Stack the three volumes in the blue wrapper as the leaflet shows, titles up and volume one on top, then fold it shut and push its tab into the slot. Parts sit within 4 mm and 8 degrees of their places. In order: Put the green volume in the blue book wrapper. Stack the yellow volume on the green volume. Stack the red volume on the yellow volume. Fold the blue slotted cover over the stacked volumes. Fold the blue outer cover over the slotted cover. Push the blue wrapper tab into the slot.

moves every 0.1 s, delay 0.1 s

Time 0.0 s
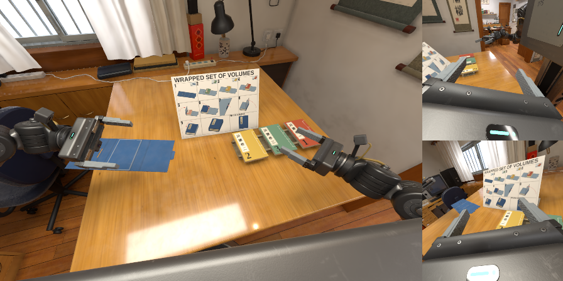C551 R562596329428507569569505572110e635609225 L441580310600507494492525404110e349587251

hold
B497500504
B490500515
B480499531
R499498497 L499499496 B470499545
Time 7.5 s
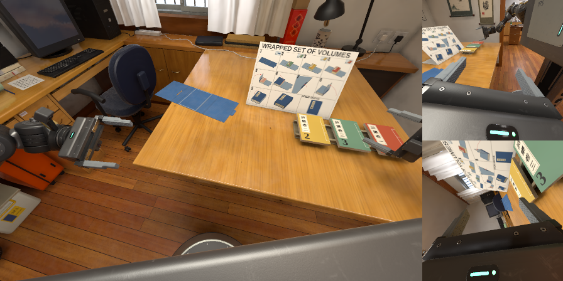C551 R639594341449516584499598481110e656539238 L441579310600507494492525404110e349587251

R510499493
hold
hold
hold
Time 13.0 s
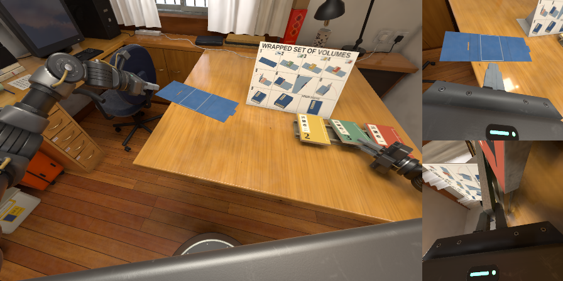C551 R646622348451515586495598480011e654561261 L440593397558556559572500430000e378570301

R481458508500502500500e506465465 Le500500500
R467459512500502500500
R457467516500502500500
R452474519500502500500
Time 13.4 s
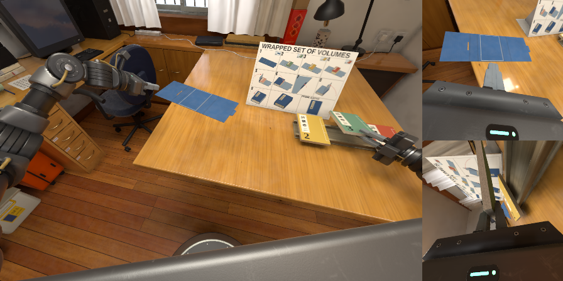C551 R639609351453516587494597478011e656550250 L440593397558556559572500430000e378571301

R450481520500502500500
R449484521499502500500
R448487521499502500500
R447489522500502500500
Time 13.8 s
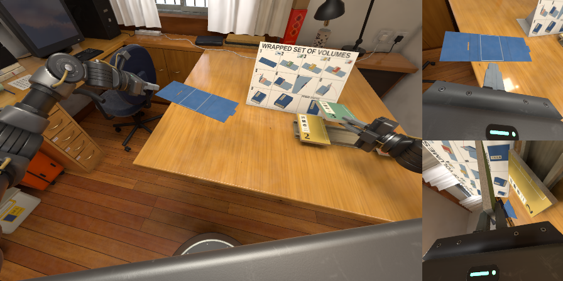C551 R622601357456517588493597478011e656548249 L440593397558556559572500430000e378571301

R447492521500502501500
R446493521500502501500
R447494521500502500500
R447495522500502500500
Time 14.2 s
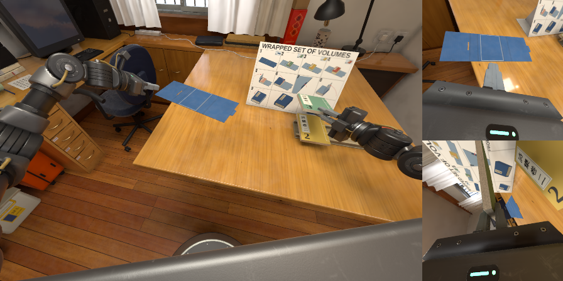C551 R601598366459518589492597477011e655553258 L440593397558556559572500430000e378571301

R447497522500502501500
R447498521499502501500e484520545
R447499521499502500500
R447498521500502500500
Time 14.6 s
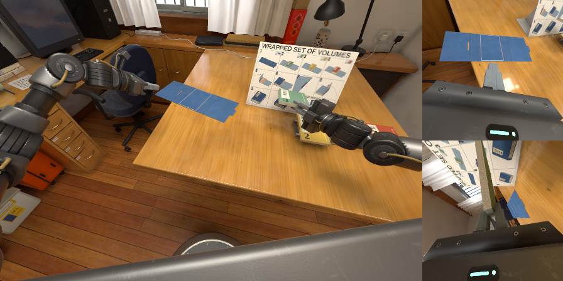C551 R578596376462519590490597476011e650562274 L440593397558556559572500430000e378571301

R446500521500503500500
R447501521
R446501521500502500500
R447501522500502501500e460516546
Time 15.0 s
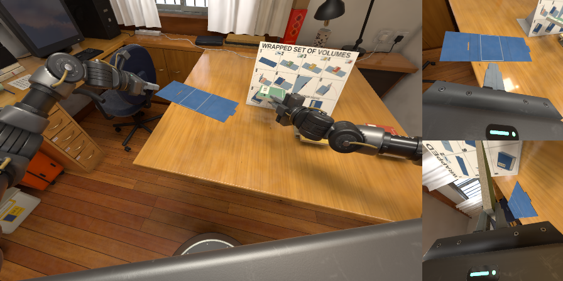C551 R556596384465520592490596476011e640570293 L440593397558556559572500430000e378571301

R447502521499503501500
R447504521
R447505521499502500500
R447505521500503500500
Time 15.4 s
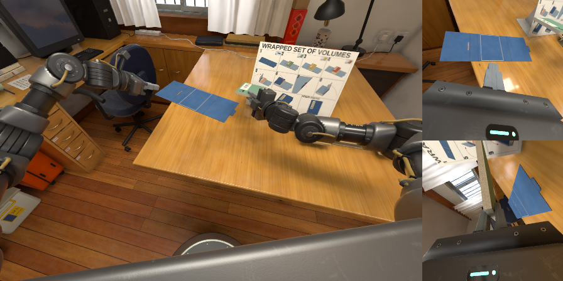C551 R535597393468520592488596475011e623576311 L440593397558556559572500430000e378571301

R446505521500503500500e446512531 L500499500
R447507520500502500500e446510527
R447507521500502500500e445508524
R448509521499503500500e443509520
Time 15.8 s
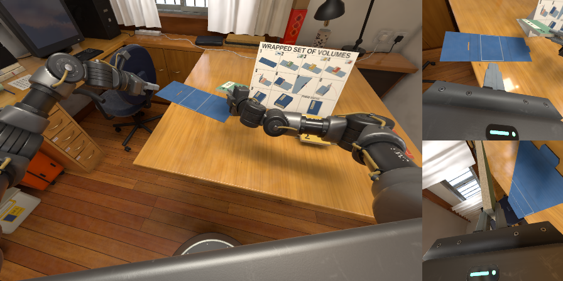C551 R517600400471521593487596474011e602581323 L440593397558556559572500430000e378571301

R448509521
R448511520500502500500
R449513520500502500500
R450515520500503501500
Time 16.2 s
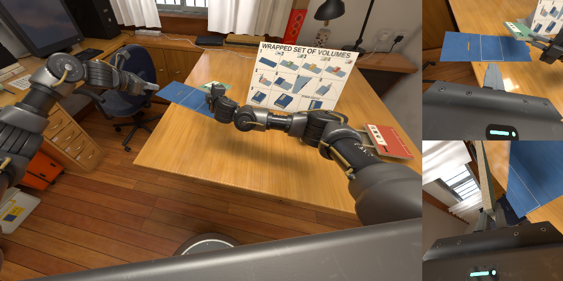C551 R493604410474522594486595474011e579585329 L440593397558556559572500430000e379571301

R452518519499503501500
R455522517
R466524513500502500500
R479524509
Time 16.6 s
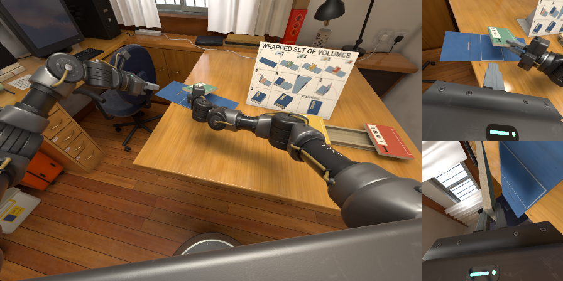C551 R474611418477523595484595473011e554588329 L440593397558556559572500430000e379571301

R491515504500501500500
R498507501
hold
R501500500
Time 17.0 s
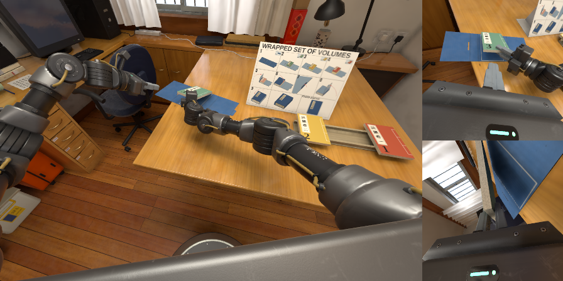C551 R468618420479523595484595473011e543590327 L440593397558556559572500430000e379571301

hold
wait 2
R501499501
hold
hold
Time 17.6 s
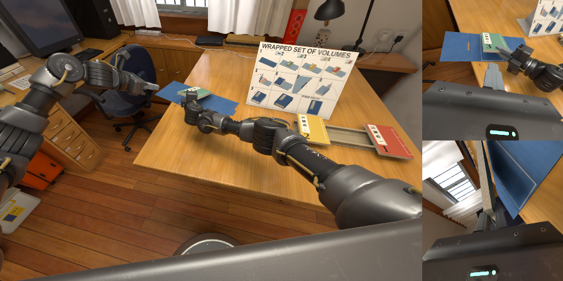C551 R468618420479524595484595473011e543590327 L440593397558556559572500430000e379571301

hold
R500505500
R500509500501500499500
R500509499
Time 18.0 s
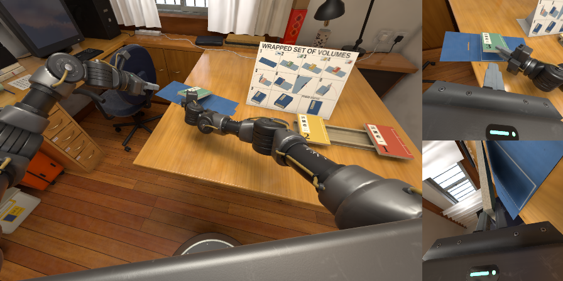C551 R468619420479524595484595473011e543591327 L440593397558556559572500430000e379571301

R499504499501500500540
R500501500500500500540
R500500500500500500540
R500499500500500500540
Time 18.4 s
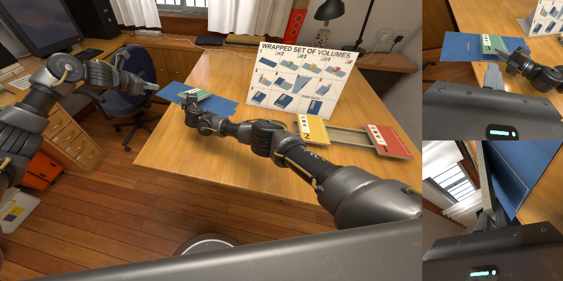C551 R468621420479523595484595473011e542592326 L440593397558556559572500430000e379571301

R500500500500500500540
R500499500500500500540
R501499500500500500529
hold
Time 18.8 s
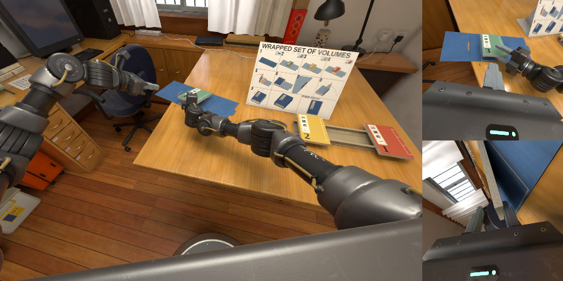C551 R468621420479523595484595473049e542592326 L440593397558556559572500430000e379571301

hold
hold
R500500500499500501500
R500502501494500504500
R501505501489500507500
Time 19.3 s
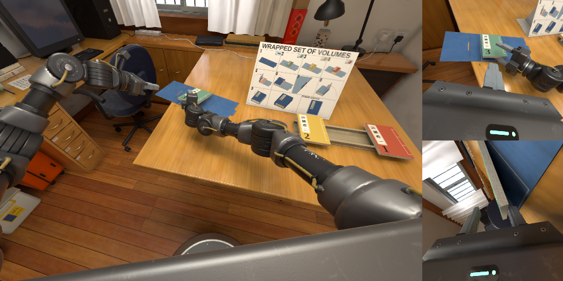C551 R468621420479524595483595472056e542592326 L440593397558556559572500430000e379571301

R501507501486500508500e506499501
R500508499486499509500
R499507498486500508500
R497507495488500507500
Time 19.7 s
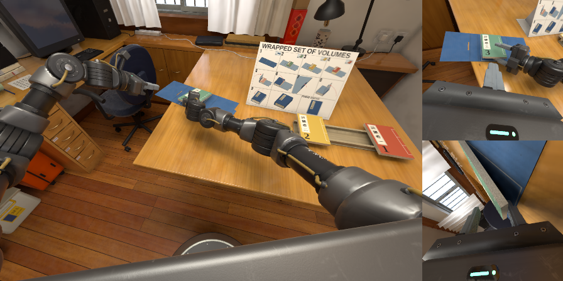C551 R468624421475538589473586456056e544592326 L440593397558556559572500430000e379571301

R492503487493500504500
R488501480
R492500486
R499501498
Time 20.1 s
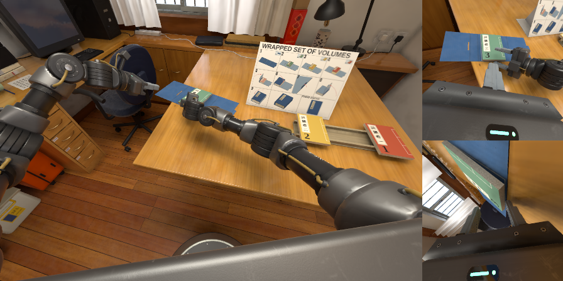C551 R465625415473544585469580449056e544594325 L440593397558556559572500430000e379571301

R504501507
R505500508
hold
hold
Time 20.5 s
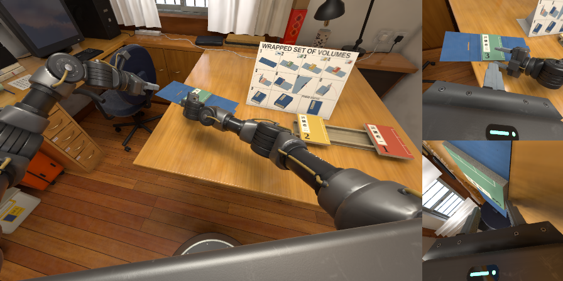C551 R466625417473544585469580449056e544594325 L440593397558556559572500430000e379571301

hold
R501500502
hold
R501500502
hold
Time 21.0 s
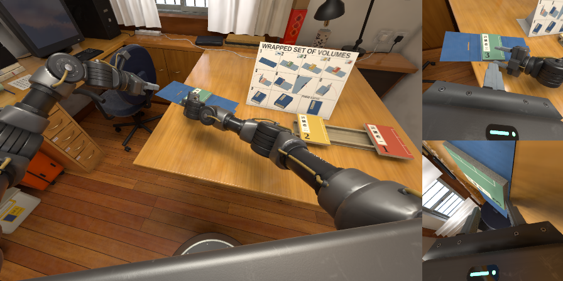C551 R466625418473544585469580449056e544593325 L440593397558556559572500430000e379571301

hold
hold
R501488496499500501500
R505477494
R519474501499500501500
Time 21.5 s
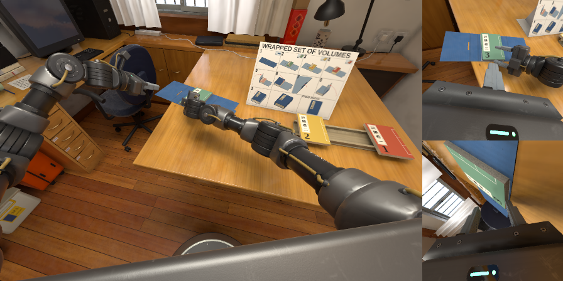C551 R466623417472545585469580448056e545593326 L440593397558556559572500430000e379571301

R535480512498500501500
R545489519
R547498520498500501500
R545508520e528498502
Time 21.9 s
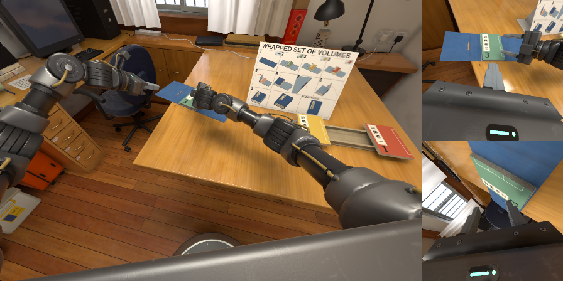C551 R480616422472546584468578446056e555592328 L440593397558556559572500430000e378571301

R540514519498500501500
R528520516
R514522511
R503516506
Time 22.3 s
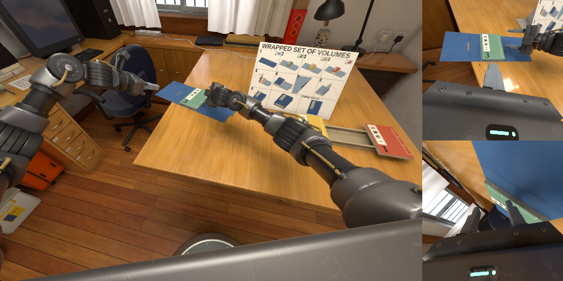C551 R494622429472548583467577445056e563592328 L440593397558556559572500430000e378571301

R497506504
R494500503
R495499503
hold
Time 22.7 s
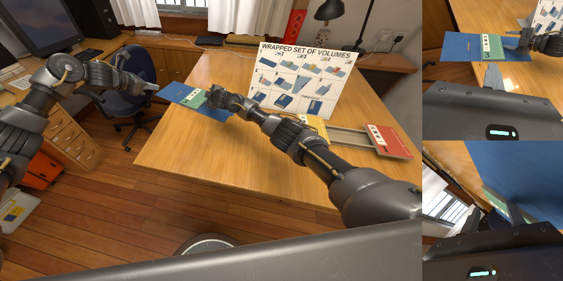C551 R493625431472548583467577445056e561593328 L440593397558556559572500430000e379571301

hold
R500500500
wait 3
R499500500
hold
hold
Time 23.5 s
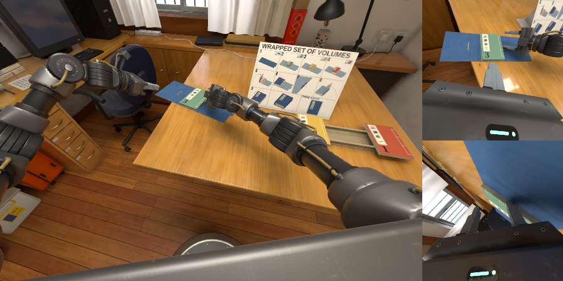C551 R492625431472548583467577445056e560592328 L440593397558556559572500430000e378571301

R501498498
R510489489
R523480479
R535477470502498500500
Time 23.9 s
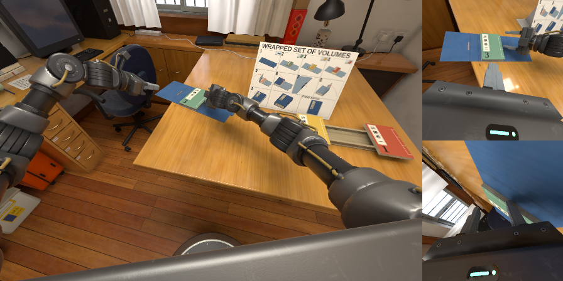C551 R493624429472548583467577445056e563593328 L440593397558556559572500430000e379571301

R541481466504497499503
R544486464505496498500
R544489465506496497500
R545490466506495497500e560500476
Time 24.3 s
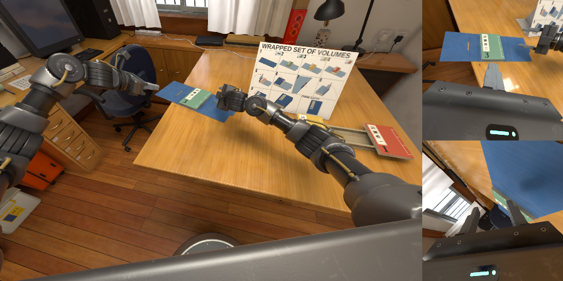C551 R508616417470545584470579447059e585597322 L440593397558556559572500430000e378571301

R547492466506495498504e560496473
R548493466506496498500e558494469
R547494465506496498500
R547495466506496498500
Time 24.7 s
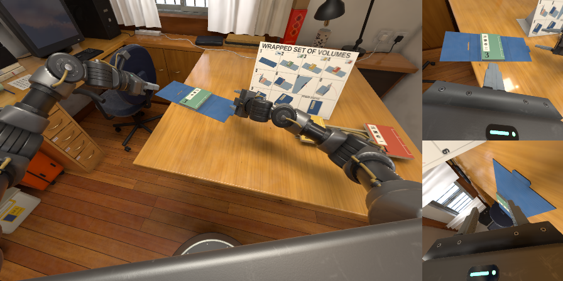C551 R527613403466539586476584452063e608596312 L440593397558556559572500430000e378571301

R547496466506496498503
R548496467506495497500
R547496467506495497500
R548496467506496498500
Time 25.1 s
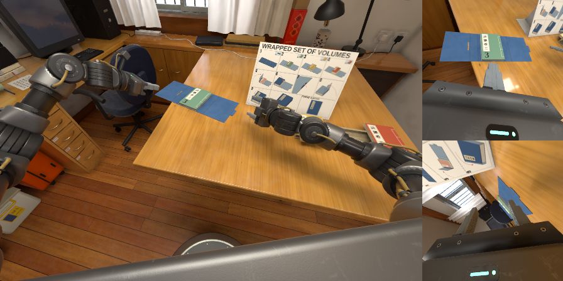C551 R545611390463533587481589458066e628592296 L440593397558556559572500430000e378571301

R547497467506496498503
R547498468507496498500
R547499468507496498500
R548499468506496498500
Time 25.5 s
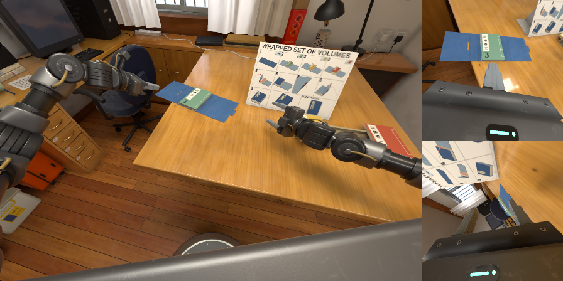C551 R562610378459528587486592464069e644581278 L440593397558556559572500430000e378571301

R547499468506496498504
R547500468506496498500
R548501467506496497500
R548501468506496497500
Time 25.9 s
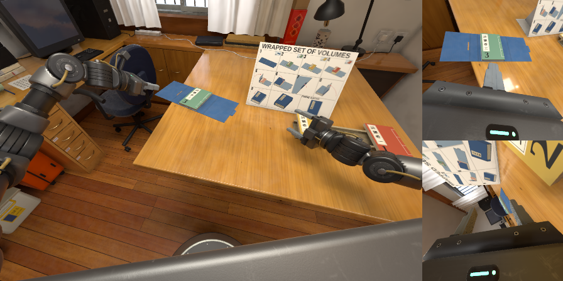C551 R583610364455521587490595472073e653565264 L440593397558556559572500430000e378571301

R547503469506496498500
R545505471504497499500
R539506475503499499500
R525505484
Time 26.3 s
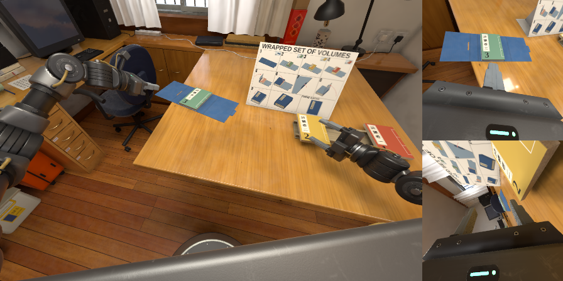C551 R602610351451516585495597478073e655550258 L440593397558556559572500430000e378571301

hold
R501501500
hold
hold
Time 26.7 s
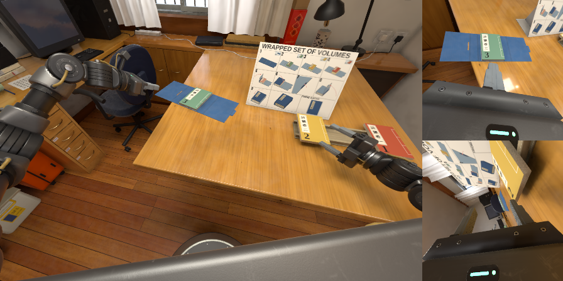C551 R608611347451515586495598480073e655548258 L440593397558556559572500430000e378571301

hold
hold
R500501500
hold
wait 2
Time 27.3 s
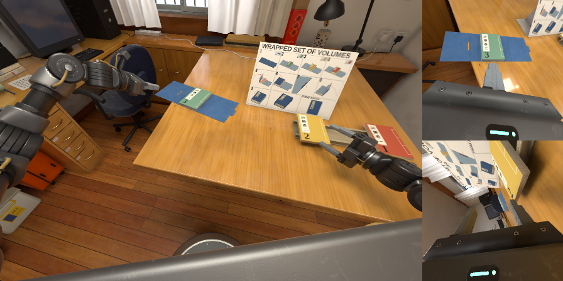C551 R608612347451515586495598480073e655548258 L440593397558556559572500430000e378571301

R499513499
R498525499
R499529499
R500522501
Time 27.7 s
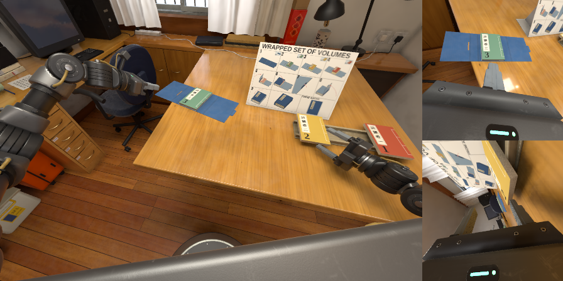C551 R608618347451515586495598480073e655552258 L440593397558556559572500430000e379571301

R502512508
R503504516
R505500522
R505499521
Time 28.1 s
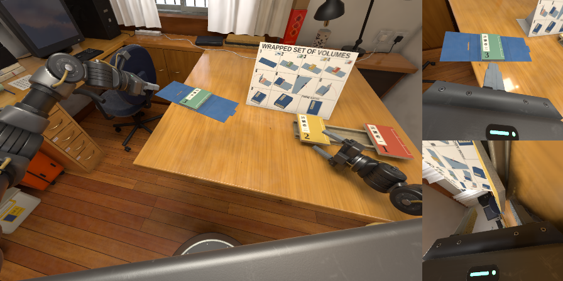C551 R609622351451515586495598480073e655559259 L440593397558556559572500430000e379571301

R504499514
hold
hold
R500500499500501500460
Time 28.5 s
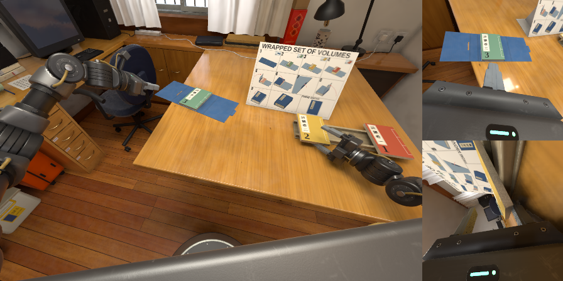C551 R610622356451515586495598480073e654561260 L440593397558556559572500430000e378571301

R500500500500500500460
R500500500500500500460
R500499500500500500460
R500500500500500500460
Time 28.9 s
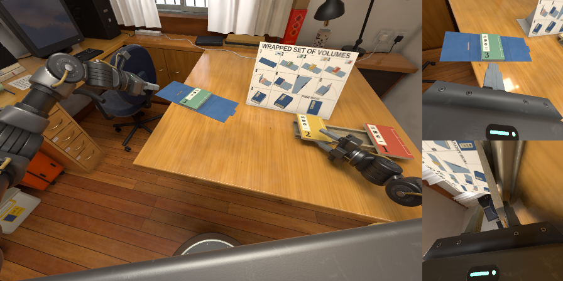C551 R610622356451515586495598480036e654561260 L440593397558556559572500430000e378571301

R500500500500500500471
hold
hold
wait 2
R494485502499501500500
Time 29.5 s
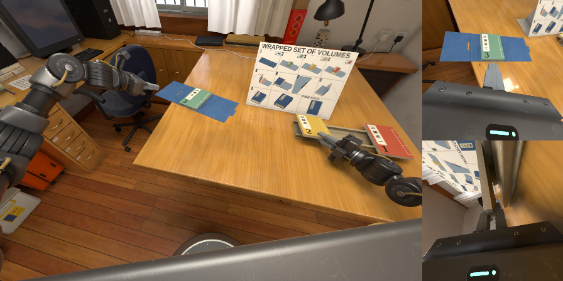C551 R610622356451515586495598480011e654562260 L440593397558556559572500430000e378571301

R487470505
R473463513500502500500
R460468518500502501500
R452476522500503501500
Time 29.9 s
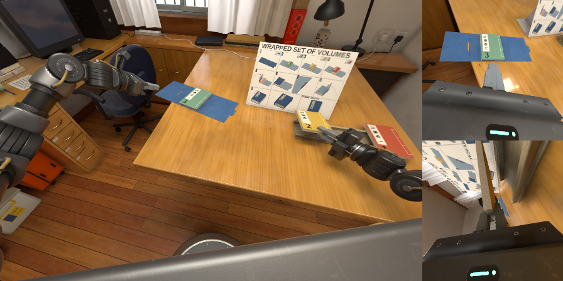C551 R605614358453516587495598479011e655556260 L440593397558556559572500430000e378571301

R450481523500503501500
R447485524500503500500
R447487524499503500500e487536527
R446489524499503500500
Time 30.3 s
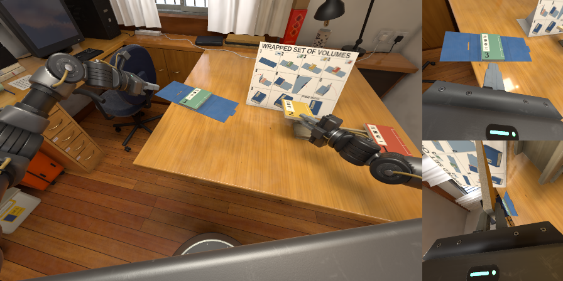C551 R588606366456517588493597478011e653565264 L440593397558556559572500430000e378571301

R445490524
R446493524500502501500
R446493524500503501500
R446494524499504501500
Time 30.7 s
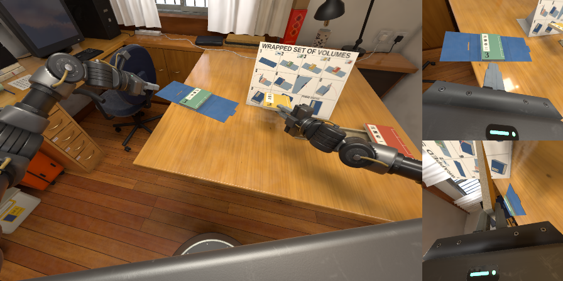C551 R566603376459518590492597477011e644581278 L440593397558556559572500430000e378571301

R445496524499503500500
R446497524499503500500
R446498524499503500500
R446498523500503501500e447522537
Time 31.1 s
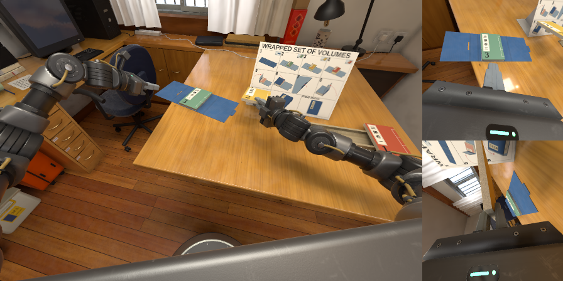C551 R542601387464519591490597476011e627595295 L440593397558556559572500430000e378571301

R446499524500503501500
R446499524500503500500
R446500524499503500500
R447502523499503500500
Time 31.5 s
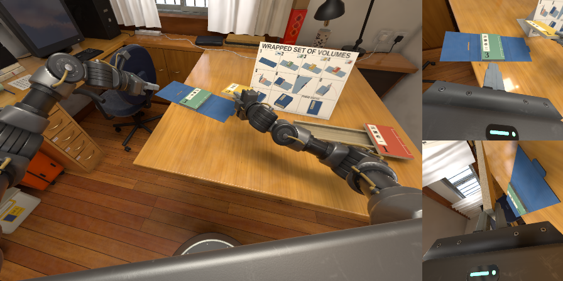C551 R521600397468520593488596475011e605603309 L440593397558556559572500430000e378571301

R447504524499503501500
R448505524500503501500
R447507524500503501500
R447508523500504500500e438491516
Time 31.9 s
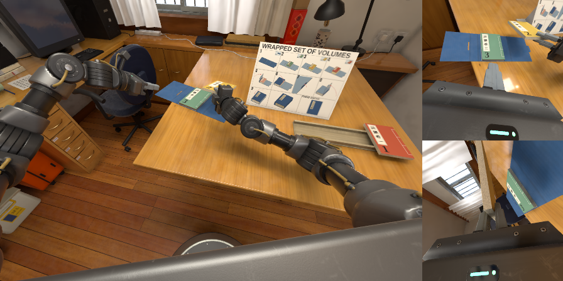C551 R499602406471522593487596474011e581605318 L440593397558556559572500430000e379571301

R448511523500504500500
R451515522500503500500
R454519521499503501500
R466523516
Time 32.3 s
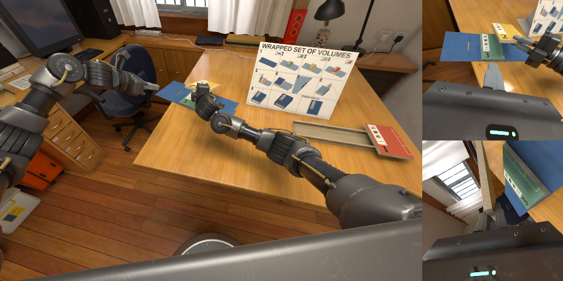C551 R478606416476522594485595474011e556602323 L440593397558556559572500430000e379571301

R478524510500502500500
R491517505
R498507501500501500500
hold
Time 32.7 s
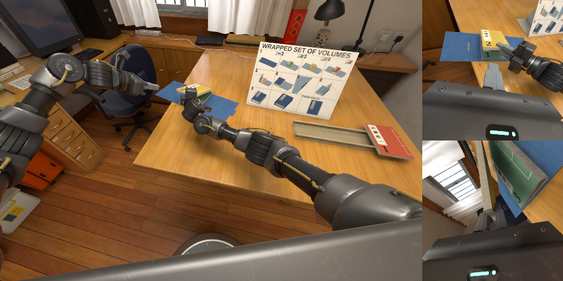C551 R467614420478523595484595473011e539600321 L440593397558556559572500430000e379571301

R502500500
hold
hold
hold
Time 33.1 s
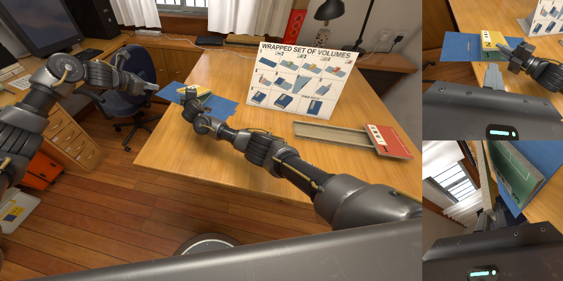C551 R467615420478524595484595473011e539600321 L440593397558556559572500430000e379571301

R501499500
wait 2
R501505500
R501509500
R500509500
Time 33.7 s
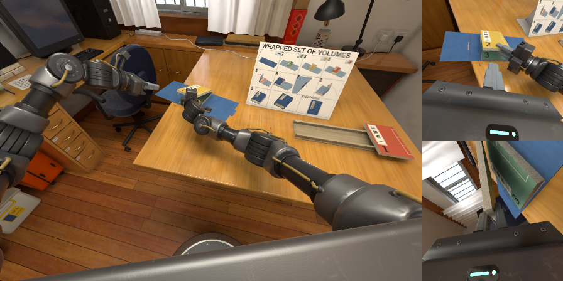C551 R468616421479524595484595473011e539600321 L440593397558556559572500430000e379571301

R500504500500500500540
R500501500500500500540
R500501499500500500540
R500500499500500500533
